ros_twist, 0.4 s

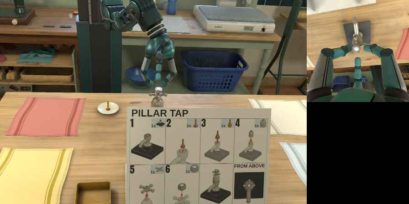R 580 172 248, 5 1 -100, -69 -73 -4, 35, tips 0 -26 152, 22 13 152, -22 13 152. Base. Camera 1394 -32 716, -81 19 -55, 19 98 7

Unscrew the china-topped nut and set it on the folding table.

twist: {linear: {x: 0.009, y: 0.002, z: -0.004}, angular: {x: -0.03, y: 0.10, z: -0.03}}
gripper: {position: 0.035}
thumb: {thumb_x: 0.000, thumb_y: 0.000, thumb_z: 0.000}
index: {index_x: 0.000, index_y: 0.000, index_z: 0.000}
middle: {middle_x: 0.000, middle_y: 0.000, middle_z: 0.000}
cmd_vel: {linear: {x: 0.000, y: 0.000}, angular: {z: 0.000}}
